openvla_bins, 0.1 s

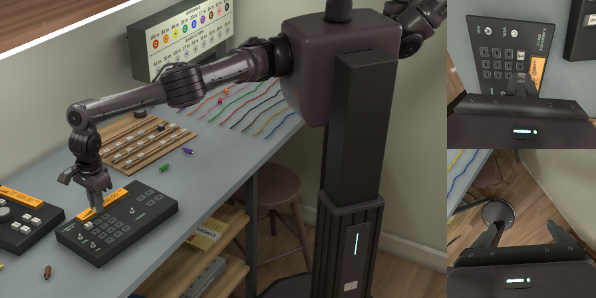R 603 -393 1929, 3 85 53, 95 -19 25, 110. L -352 158 1547, 2 84 54, -77 -33 54, 15. Base. Camera 1038, -3 -85 -53

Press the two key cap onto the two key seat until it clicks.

128 128 128 128 128 128 255 128 131 127 128 128 128 0 128 128 128
